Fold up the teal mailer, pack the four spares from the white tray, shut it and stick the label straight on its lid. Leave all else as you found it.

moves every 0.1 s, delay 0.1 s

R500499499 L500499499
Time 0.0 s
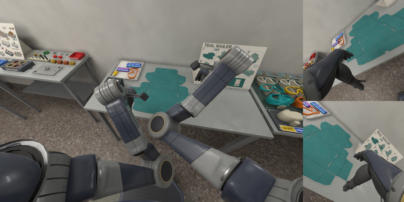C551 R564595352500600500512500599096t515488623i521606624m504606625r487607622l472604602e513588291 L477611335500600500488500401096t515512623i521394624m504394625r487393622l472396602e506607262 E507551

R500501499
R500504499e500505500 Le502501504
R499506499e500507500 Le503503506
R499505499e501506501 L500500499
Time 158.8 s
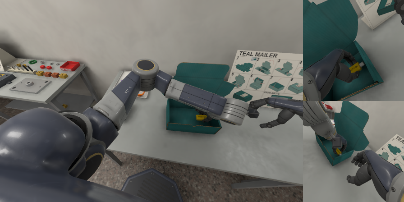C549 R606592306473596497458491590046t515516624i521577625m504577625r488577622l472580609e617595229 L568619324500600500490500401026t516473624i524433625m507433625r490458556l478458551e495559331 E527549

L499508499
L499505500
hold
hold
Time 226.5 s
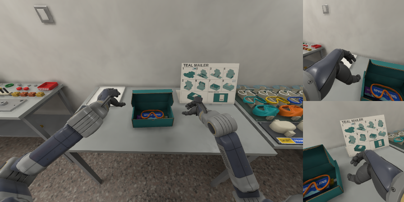C538 R550601358451572549559486579035t515522625i524571626m507571625r490540566l478539559e587626263 L463580355541568561555535424048t515485625i524422625m506422625r490460566l478461559e395597278 E498538

R505500510493487496500 L510482505495513511500
R504501512494486497500 L512484505495513511500
R502502514495485497500 L513485505495512511500
R500504516496485498500 L515486506495512511500
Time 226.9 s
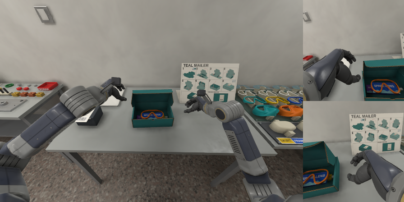C538 R552602363447580528537492592035t515522625i524571626m507571625r490540566l478539559e598616271 L468572357538580545530536411048t515485625i524422625m506422625r490460566l478461559e393580285 E498538

R499505517497485500500 L517487506495513511500
R498507518498485502500 L520488506495513511500e509471516
R497508519499485503500 L522489507495513512500
R496508519499484502500 L526491508495513512500
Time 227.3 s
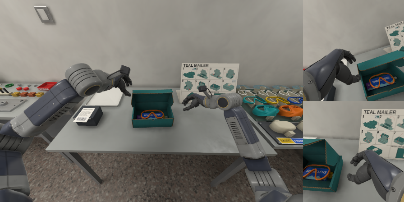C538 R551605370441580513517496598035t515522625i524571626m507571625r490540566l478539559e599612276 L475568360532589533508532406048t515485625i524422625m506422625r490460566l478461559e396571291 E498538

R496508519499484502500 L531493509495513511500
R496508519499485502500 L537497510495512511500
R496508519499485502500 L543500512495512511500e539480524
R496508519499485503500 L548502513495513511500e546479523
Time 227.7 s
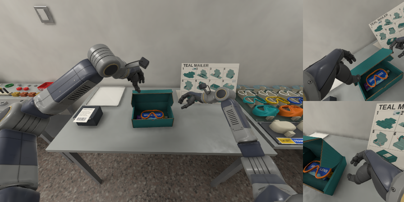C538 R549609379437578494490499599035t515522625i524571626m507571625r490540566l478539559e597604287 L492566365519596518481522404048t515485625i524422625m506422625r490460566l478461559e412558303 E498538

R496508519499485503500 L550503513495513511500e549484520
R496508520499485502500 L549503513496513511500e554485517
R495508519499485501500 L549503513496513511500
R496506513500489501500 L535502509497509508500
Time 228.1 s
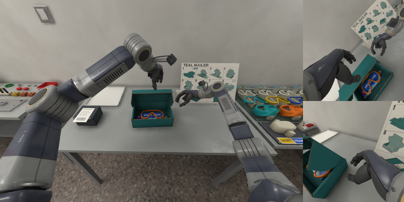C539 R547612387437575479469500595035t515522625i524571626m507571625r490540566l478539559e592597296 L511567370506599509462511408048t515485625i524422625m506422625r490460566l478461559e429551309 E498538

R498502504 L515501503
R499500499500500500500
hold
hold
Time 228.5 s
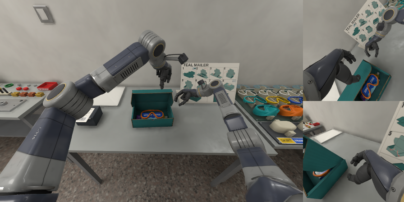C539 R546613389438574475463500593035t515522625i524571626m507571625r490540566l478539559e587591302 L518568371501600507456507410048t515485625i524422625m506422625r490460566l478461559e441549311 E498538

hold
hold
L499500499
L498500499
hold
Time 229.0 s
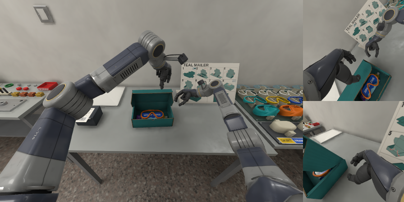C539 R547613389438574475463500593035t515522625i524571626m507571625r490540566l478539559e587591302 L518568372502600507456507410048t515485625i524422625m506422625r490460566l478461559e441549311 E498538

hold
R498499499 L499501500
R488503501500499500500t500491500i500509500m500509500 L499508503
R477507501t500483500i500517500m500517500 L498516505
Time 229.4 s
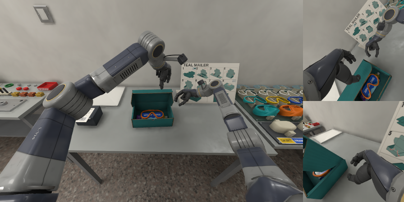C539 R546614389438574475463500593035t515522625i524572626m507572625r490540566l478539559e586591302 L518569372502600507456507410048t515485625i524422625m506422625r490460566l478461559e440550311 E498538

R474512498t500484500i500516500m500516500 L497521506
R476515493e496512496 L497521505500499500500
R482512490 L498522502
R489507490 L499521499t499499500
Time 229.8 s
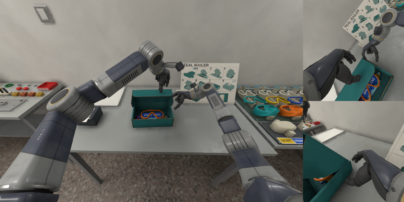C539 R536619388438574474462500592068t515506625i524589626m507589625r490540566l478539559e584595302 L517577375502600507457507410049t516485625i524422625m506422625r490460566l478461559e440554312 E498538

R494504494 L499514498e496505500
L498507497501500500500
L498507492507500498500
L498511487514499497500
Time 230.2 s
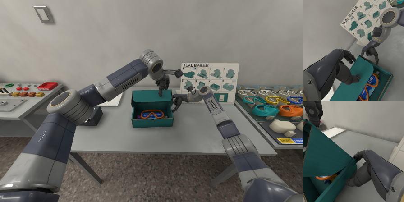C538 R533621386438574475462500593070t515504625i524589626m507589625r490540566l478539559e585598300 L517582374502600509457509410048t515485624i524422625m506422625r490460566l478461559e436558312 E498538

L499513484516499497500
L499514483516499497500
R500499499 L500515484516499496500
L501517484516499496500t500496500i500503500m500501500
